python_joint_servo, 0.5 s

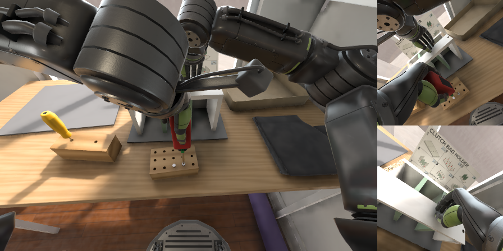R joints 104 16 -79 93 68 -92 71, 512 12 203, 1 1 -100, 100 7 1, 2, tips 16 40 122, 21 56 124, 5 58 124, -13 62 121, -28 64 109. L joints 124 22 -80 130 93 -96 108, 308 16 211, -2 -4 -100, -100 2 2, 36, tips 17 -21 124, 20 -73 126, 4 -72 125, -13 -68 121, -27 -68 109. Torso joints 285. Base. Head 0 47. Camera 98 1 453, 68 0 -73, 0 -100 0
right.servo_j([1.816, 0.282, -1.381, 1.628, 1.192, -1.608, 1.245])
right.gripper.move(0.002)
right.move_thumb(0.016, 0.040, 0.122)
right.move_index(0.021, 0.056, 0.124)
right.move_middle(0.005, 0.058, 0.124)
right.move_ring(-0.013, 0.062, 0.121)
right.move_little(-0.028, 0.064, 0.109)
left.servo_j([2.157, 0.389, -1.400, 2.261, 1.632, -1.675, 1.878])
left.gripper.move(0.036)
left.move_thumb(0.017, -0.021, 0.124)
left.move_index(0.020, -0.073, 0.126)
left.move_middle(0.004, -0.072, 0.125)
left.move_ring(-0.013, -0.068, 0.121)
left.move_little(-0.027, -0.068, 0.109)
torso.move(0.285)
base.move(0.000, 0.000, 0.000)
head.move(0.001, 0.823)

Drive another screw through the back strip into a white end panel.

right.servo_j([1.802, 0.281, -1.394, 1.632, 1.191, -1.608, 1.247])
right.gripper.move(0.012)
right.move_thumb(0.015, 0.034, 0.124)
right.move_index(0.021, 0.061, 0.125)
right.move_middle(0.004, 0.060, 0.125)
left.servo_j([2.215, 0.392, -1.332, 2.159, 1.717, -1.725, 1.785])
left.gripper.move(0.021)
left.move_thumb(0.018, -0.054, 0.113)
left.move_index(0.020, -0.052, 0.120)
left.move_middle(0.004, -0.062, 0.122)
left.move_ring(-0.012, -0.063, 0.120)
head.move(-0.001, 0.822)
